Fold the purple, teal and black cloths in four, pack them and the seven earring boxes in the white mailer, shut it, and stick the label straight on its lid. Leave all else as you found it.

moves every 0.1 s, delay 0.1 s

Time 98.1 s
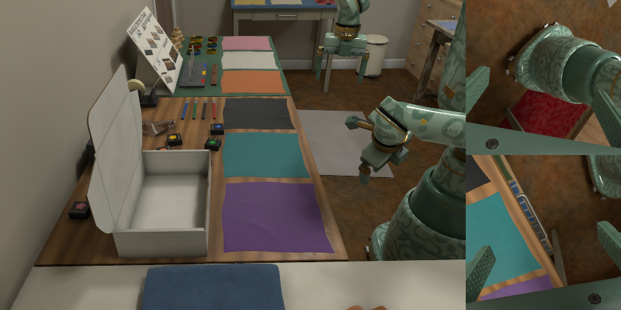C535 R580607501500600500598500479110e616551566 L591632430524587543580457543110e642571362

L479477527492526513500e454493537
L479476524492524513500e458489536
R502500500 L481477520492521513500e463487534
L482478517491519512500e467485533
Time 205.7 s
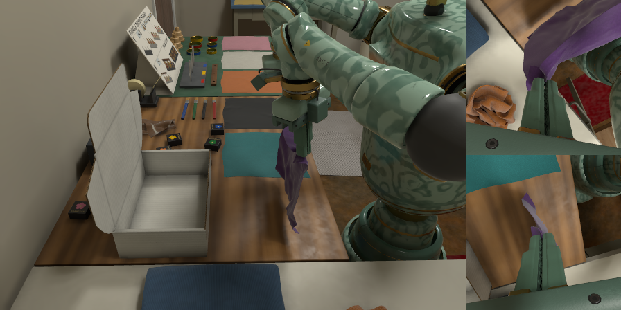C535 R536600442513599500599487499002e534546515 L535600395513599500573490568002e559551330

R519502500500500495500 L519502500500500495500
R519502500500500495500 L518502500500500495500
R518502500500500496500 L518502500500500496500
R518502500500500496500 L519502500500500496500
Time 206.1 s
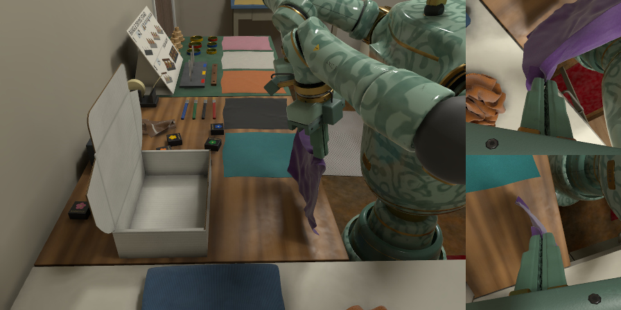C535 R545602442521598500598479499002e534547515 L545601395521598500572484568002e560551328

R518502500500500496500 L518501500500500496500
R518502500500500496500 L518501500500500496500
R519502500500500496500 L518502501500500496500
R518501500500500496500 L517502501500500496500
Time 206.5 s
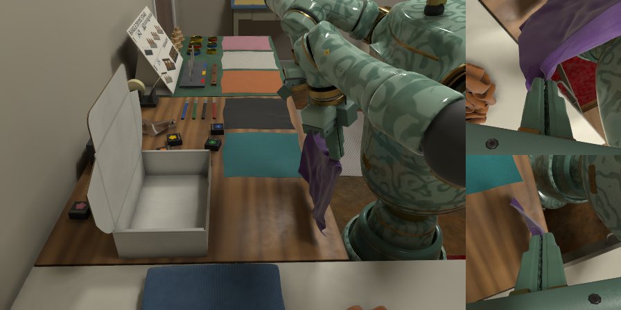C535 R553603442527596500596473499002e534548515 L553602395527596500571480568002e562551327

R510500500 L511500500
R504500500
hold
R500501500 L500501500
